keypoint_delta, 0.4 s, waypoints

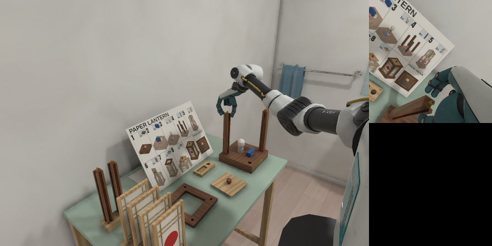R 179 455 1058, 2 100 2, -77 1 64, 37, tips 15 20 124, 24 73 125, 6 73 125, -10 40 66, -21 39 59. Base. Camera 714, -2 43 90, 100 4 0

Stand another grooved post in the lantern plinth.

R466456473497501503504501497t500500500i500501500m500500500r500500500l500500500 B500500500
